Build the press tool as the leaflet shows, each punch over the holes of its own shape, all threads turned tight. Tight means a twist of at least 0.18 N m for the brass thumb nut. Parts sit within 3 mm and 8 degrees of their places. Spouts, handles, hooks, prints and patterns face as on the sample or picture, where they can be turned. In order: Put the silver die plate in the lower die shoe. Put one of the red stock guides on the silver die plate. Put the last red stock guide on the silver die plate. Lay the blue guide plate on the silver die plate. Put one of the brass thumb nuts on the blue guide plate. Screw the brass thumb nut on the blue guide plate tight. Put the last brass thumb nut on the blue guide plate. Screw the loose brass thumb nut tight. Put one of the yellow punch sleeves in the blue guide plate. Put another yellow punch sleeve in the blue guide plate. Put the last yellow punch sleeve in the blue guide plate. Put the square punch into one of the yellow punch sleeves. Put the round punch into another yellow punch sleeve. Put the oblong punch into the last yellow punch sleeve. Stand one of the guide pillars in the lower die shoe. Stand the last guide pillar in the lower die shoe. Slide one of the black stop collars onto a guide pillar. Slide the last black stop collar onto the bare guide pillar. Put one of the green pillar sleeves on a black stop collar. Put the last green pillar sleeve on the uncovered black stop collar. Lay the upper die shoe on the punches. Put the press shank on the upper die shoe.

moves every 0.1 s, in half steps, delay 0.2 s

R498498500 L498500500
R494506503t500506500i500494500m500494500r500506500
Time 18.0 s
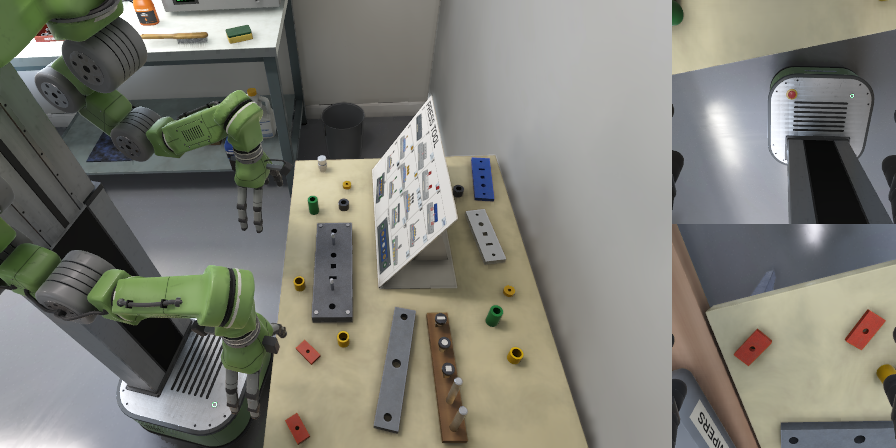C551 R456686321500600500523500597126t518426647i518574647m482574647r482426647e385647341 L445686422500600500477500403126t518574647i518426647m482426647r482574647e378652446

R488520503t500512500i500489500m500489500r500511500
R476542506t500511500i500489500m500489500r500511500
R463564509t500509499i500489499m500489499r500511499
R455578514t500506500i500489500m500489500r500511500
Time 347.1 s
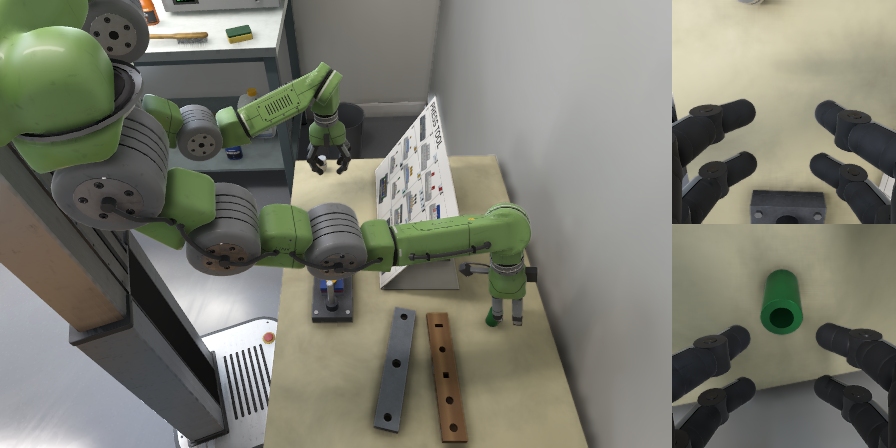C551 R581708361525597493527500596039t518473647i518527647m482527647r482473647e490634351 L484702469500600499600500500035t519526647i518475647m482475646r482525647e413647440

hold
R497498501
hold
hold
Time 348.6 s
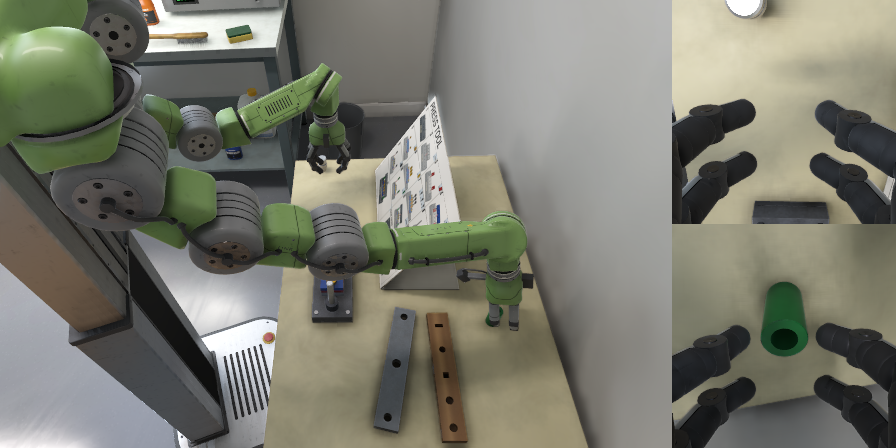C551 R580714361525597493527500596039t518473647i518527647m482527647r482473647e491635351 L484703470500600500600500499035t519526647i518475647m482475646r482525647e413648440

hold
hold
R498500499t500503500i500497500m500497500r500503500
Rt500509500i500491500m500491500r500508500
Rt500513500i500488500m500488500r500512500
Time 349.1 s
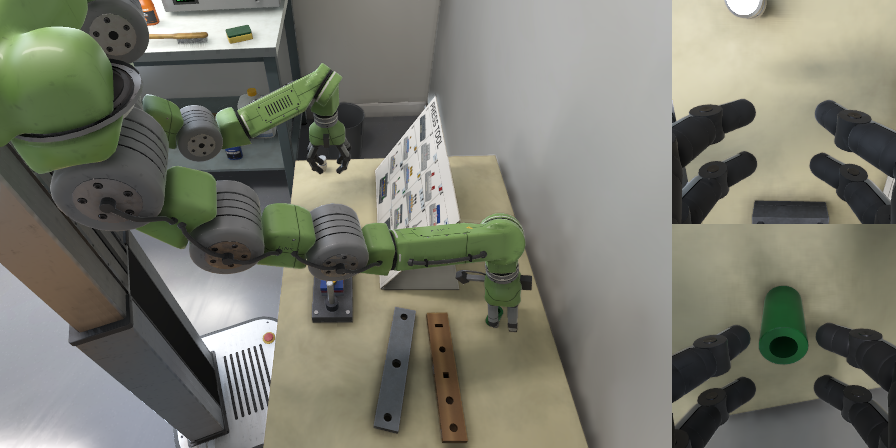C551 R580715361525597493528500596039t518473647i518527647m482527647r482473647e491635351 L484703470500600500600500499035t519526647i518475647m482475646r482525647e413648440

Rt500513500i500487500m500488500r500512500
Rt500503499i500495499m500496499r500504499
Rt500509495i500483492m500488494r500511494
R494494499t500517491i500472486m500480489r500519489
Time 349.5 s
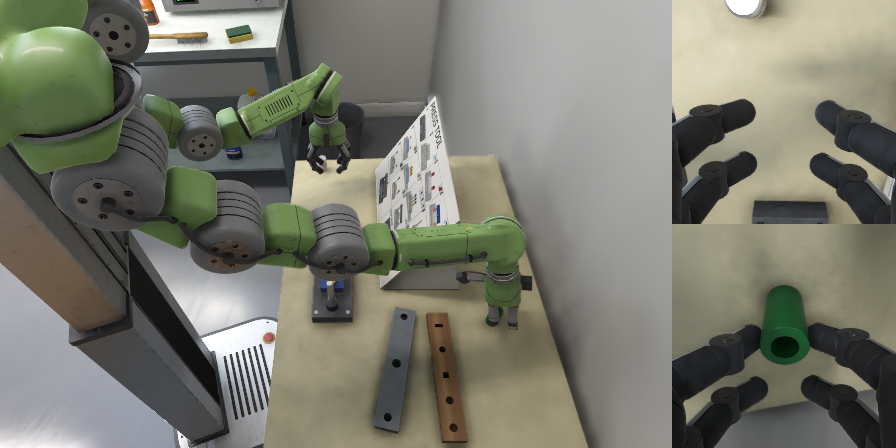C551 R581715361525597493528500596023t518481648i518521648m482517647r482483647e491635351 L484703470500600500600500499035t519526647i518475647m482475646r482525647e413648440

R492484498t500521490i500471485m500478488r500521489
R477472497t500523490i500470486m500484492r500516492
R455466494500502500500
R431460493500504500500
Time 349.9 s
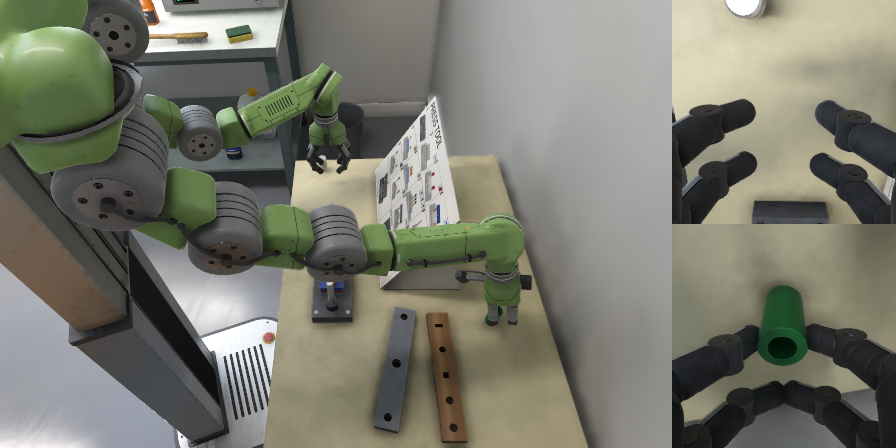C551 R580714361525597493527500596021t518481647i518518646m482505641r482494641e490636351 L484703470500600500600500499035t519526647i518475647m482475646r482525647e413648440

R410458491500506500500r500514493
R396458492499506502500
R391460496499506502500
R388462506499506502500
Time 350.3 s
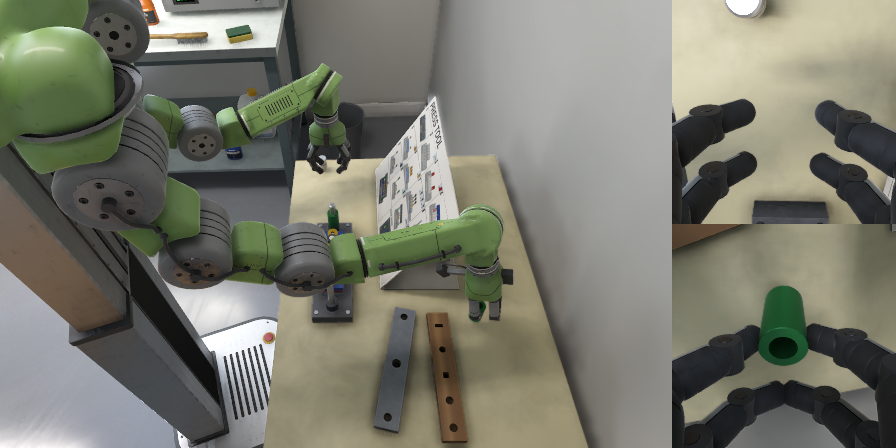C551 R566706360526596493530499595021t518482646i518519646m482505641r482494641e474644349 L484703470500600500600500499035t519526647i518475647m482475646r482525647e413648440

R389462513499506502500
R389462518501508503500
R389462522501508503500
R389462521499506502500
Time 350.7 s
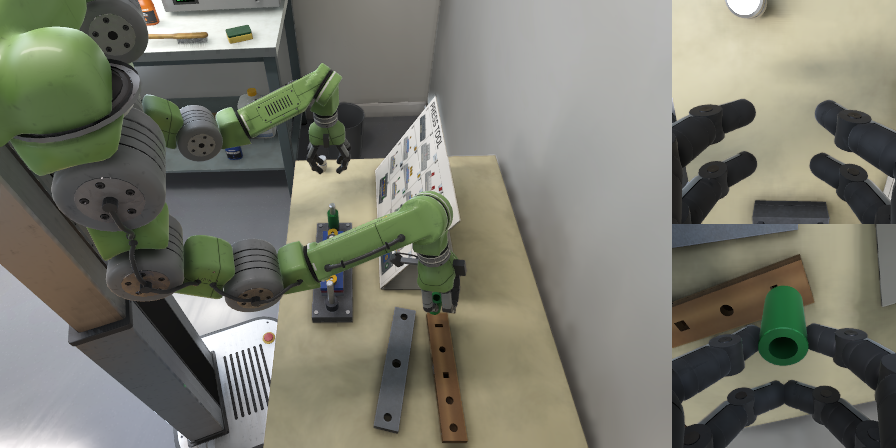C551 R540696361525596491535499594021t518482646i518519646m482505641r482494641e448650345 L484703470500600500600500499035t519526647i518475647m482475646r482525647e413648440

R387462517499506502500e424488478
R386462514499508502500e425482471
R390462512499508502500
R400468508501506503500
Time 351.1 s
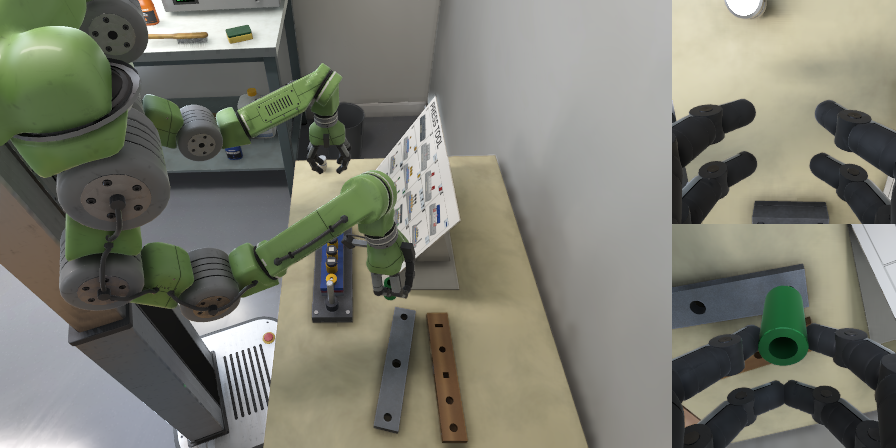C551 R519689365525596490538499592021t518482646i518519646m482505641r482494641e435650342 L484703470500600500600500499035t519526647i518475647m482475646r482525647e413647440

R418474506501504503500
R441482505
R462488503499502502500
R480494499
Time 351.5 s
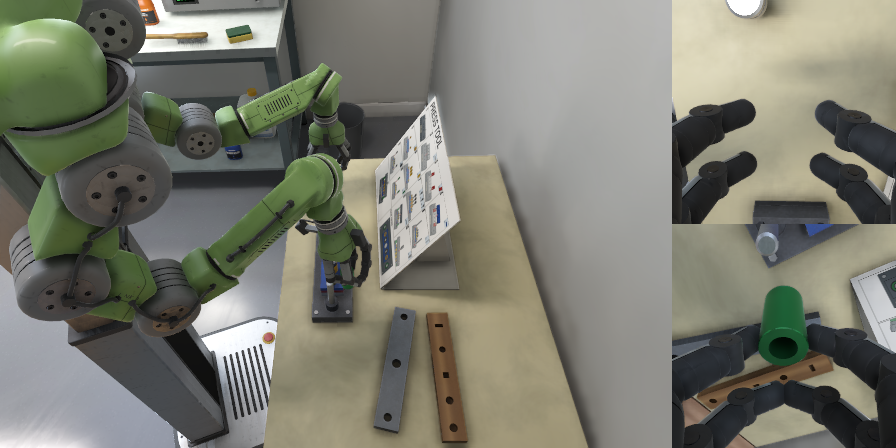C551 R496681367524596490543499590021t518482646i518519646m482505641r482494641e420646333 L484703470500600500600500499035t519526647i518475647m482475646r482525647e414646440

hold
R498500499
hold
R497500501
